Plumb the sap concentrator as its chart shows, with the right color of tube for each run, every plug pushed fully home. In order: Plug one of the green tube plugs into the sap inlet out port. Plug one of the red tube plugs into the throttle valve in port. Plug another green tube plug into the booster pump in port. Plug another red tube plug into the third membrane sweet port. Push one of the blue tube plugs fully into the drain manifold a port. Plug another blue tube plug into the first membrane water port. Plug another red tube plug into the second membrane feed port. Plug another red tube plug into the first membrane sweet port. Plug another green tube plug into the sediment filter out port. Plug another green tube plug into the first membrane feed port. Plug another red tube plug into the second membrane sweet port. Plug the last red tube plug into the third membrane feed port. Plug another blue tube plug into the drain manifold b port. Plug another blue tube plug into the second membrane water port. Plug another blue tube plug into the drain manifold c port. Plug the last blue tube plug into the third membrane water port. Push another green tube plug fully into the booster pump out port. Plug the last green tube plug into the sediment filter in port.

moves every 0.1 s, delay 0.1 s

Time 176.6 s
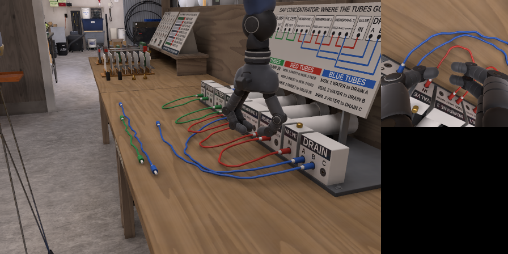C519 R537575456501600500420500560023t500477658i515522660m485521660e468448382

R461499549501483501500
R461500549501483501500
R461501550500483501500e517497525
R462502549500483501500e518496527
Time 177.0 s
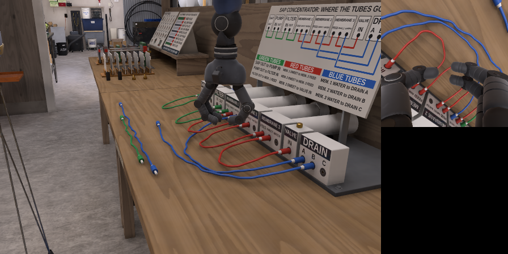C519 R520575478500600500407500537023t500477658i515522660m485521660e474447391

R463501549501483500500e517498528
R462502548501483501500e518500532
R461504548501483501500e519499536
R462504549501484500500
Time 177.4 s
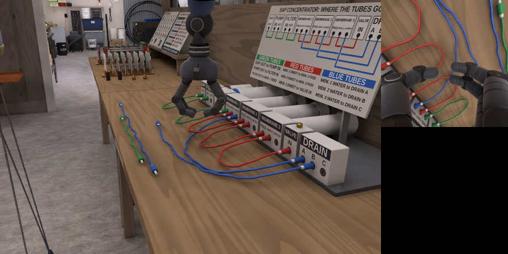C519 R503577499500600500401500512023t500477658i515522660m485521660e483446406

R462504549501484500500
R461506548500483501500
R462505548500483501500e517503547
R462505547500484500500e516501550
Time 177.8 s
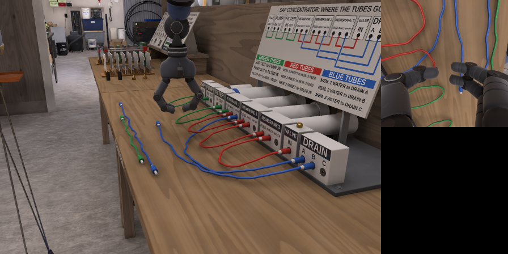C519 R487580521500600500401500486023t500477658i515522660m485521660e491447427

R464505546501484500500e512503550
R467505543501485500500e510505547
R474504530500489501500e506507535
R484499520501493500500e503502521
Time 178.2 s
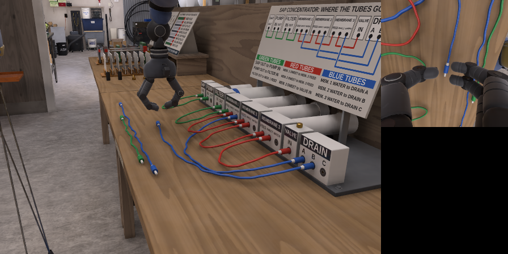C519 R472582540500600500407500464023t500477658i515522660m485521660e496448449

R491501509
hold
hold
hold
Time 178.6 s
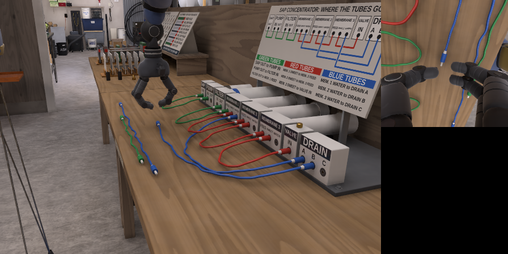C519 R469583544500600500408500460023t500477658i515522660m485521660e496448452

R501508496500500501500
R503518490
R504526487501499501500
R504529488502499500500
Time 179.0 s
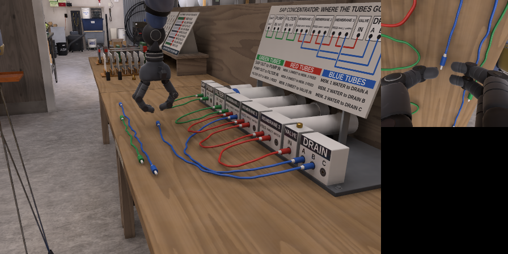C519 R471589541499600500409499459023t500477658i515522660m485521660e496453448

R502524493
R499515498e500507499
Re500503499
R498500501
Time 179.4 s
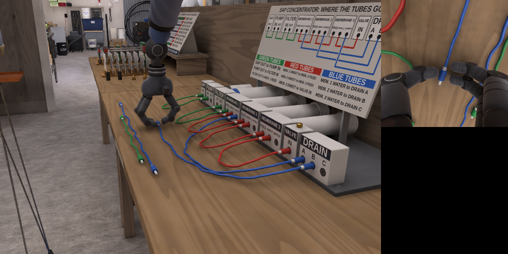C519 R472598538499600502409500459023t500477658i515522660m485521660e496457447

hold
hold
Rt500504500i500496500m500496500
Rt500505500i500495500m500495500
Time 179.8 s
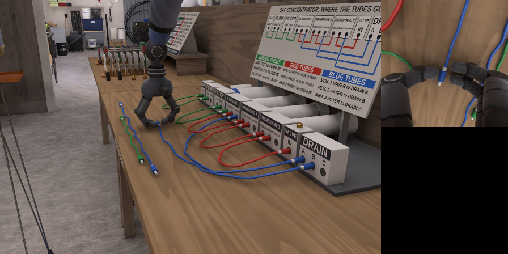C519 R472598538499600502409500459022t500477658i515522660m485521660e496458447

Rm500495500
Rt500503500i500495500m500495500
Rt500503500i500495500m500495500
Rt500503500i500495500m500495500
